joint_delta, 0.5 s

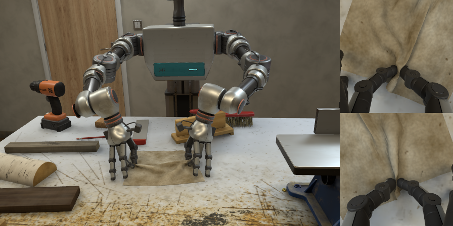R joints 84 8 -104 21 -59 72 -157, 768 -102 20, 7 34 -94, 97 -26 -2, 0, tips 0 -9 146, 23 87 141, 0 8 148, -23 91 139. L joints 81 17 -87 44 -84 67 -127, 744 93 19, 16 -31 -94, -87 -49 1, 0, tips 0 12 146, 23 -85 142, 0 -5 148, -23 -85 142. Torso joints 724. Base. Camera 1655 157 535, -93 -13 -35, -12 99 -4

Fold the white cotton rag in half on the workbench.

R505510501525497502516521t500489499i500515488m500510499r500512490 L496496499490500498493500t500483493i500507503m500523488r500502501 B500500500
